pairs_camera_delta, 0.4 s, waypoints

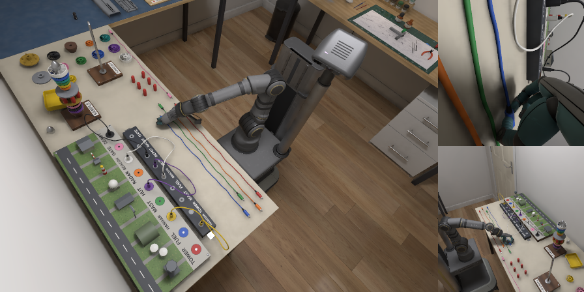R -251 -120 1214, -52 -6 85, -76 48 -43, 2, tips 14 29 89, 15 50 90, 5 36 58. Base. Camera 987, 13 -53 -84

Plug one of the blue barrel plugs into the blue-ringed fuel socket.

position x=+1 y=-4 z=-7 rotation rx=+0.4 ry=+0.2 rz=+0.7 grip=-2 thumb thumb_x=+1 thumb_y=+5 thumb_z=-2 index index_x=+1 index_y=-6 index_z=-2 middle middle_x=+0 middle_y=+1 middle_z=-4 | base forward=+0 left=+0 turn_left=+0.0
